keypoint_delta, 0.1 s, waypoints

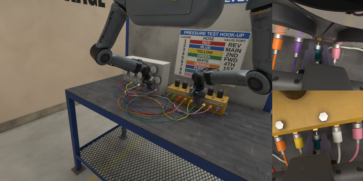R 428 434 923, 21 94 27, 78 0 -62, 16. L 138 433 1152, 33 85 42, 79 0 -62, 16. Base. Camera 492, 2 37 93, 100 -5 0

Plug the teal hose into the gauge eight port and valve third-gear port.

R510500511512501491487501510 L507501512488499510513499490 B500500500
